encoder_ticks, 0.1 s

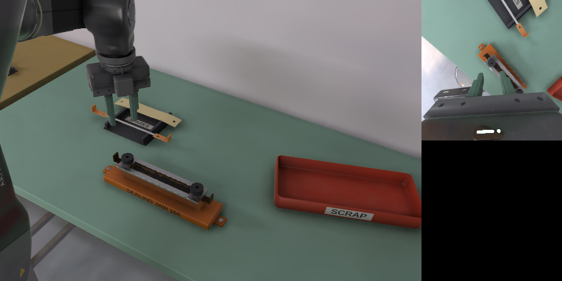R joints 33 20 89 0 71 150, 383 -287 187, 0 0 -100, -5 -100 0, 35. Torso joints 373. Camera -251 -117 666, 66 -40 -64, -48 -88 6
2422,2279,3056,2048,2859,3758,35,373

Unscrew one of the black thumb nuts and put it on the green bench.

2422,2291,3073,2048,2831,3803,35,373
